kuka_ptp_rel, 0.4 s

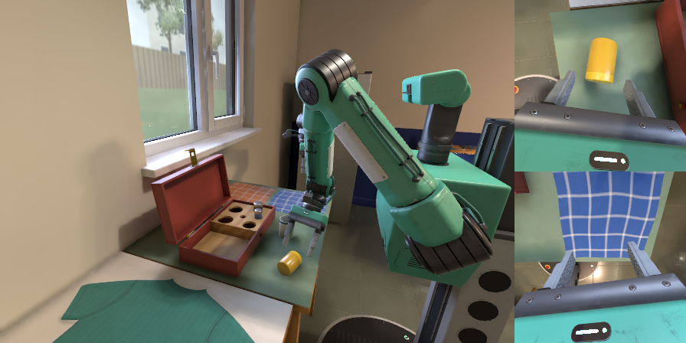R joints 141 61 -123 123 -64 89 -134, 440 -301 185, 0 0 -100, 15 -99 0, 80. L joints 140 -3 -133 130 -66 67 -9, 380 120 58, 18 54 -82, 94 -33 -1, 74. Torso joints 459. Base. Camera 290 775 516, 31 -90 -31, -94 -33 2

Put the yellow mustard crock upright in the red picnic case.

R: PTP_REL {A1 0.08, A2 0.03, A3 0.04, A4 0.00, A5 0.06, A6 0.08, A7 -0.01}
L: PTP_REL {A1 -4.58, A2 1.26, A3 -4.72, A4 1.38, A5 -7.63, A6 -1.93, A7 3.65}
